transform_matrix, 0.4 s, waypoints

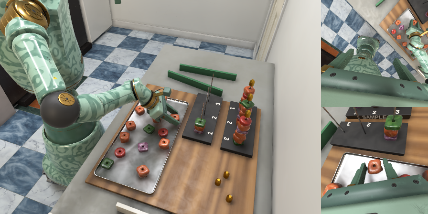R 509 -349 858, 70 -7 -71, -11 -99 -1, 46. L 342 -67 1237, 0 0 -100, 0 -100 0, 110. Base. Camera 340 -984 1539, 12 71 -69, 98 -17 0
right matrix: 0.705 -0.108 0.701 0.509 -0.086 -0.994 -0.067 -0.349 0.704 -0.013 -0.710 0.858; gripper: 0.046
left matrix: 1.000 0.000 -0.003 0.342 0.000 -1.000 -0.001 -0.067 -0.003 0.001 -1.000 1.237; gripper: 0.110
base: 0.000 0.000 0.000

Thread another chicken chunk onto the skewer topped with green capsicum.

right matrix: 0.705 -0.108 0.701 0.510 -0.085 -0.994 -0.067 -0.349 0.704 -0.012 -0.710 0.857; gripper: 0.032
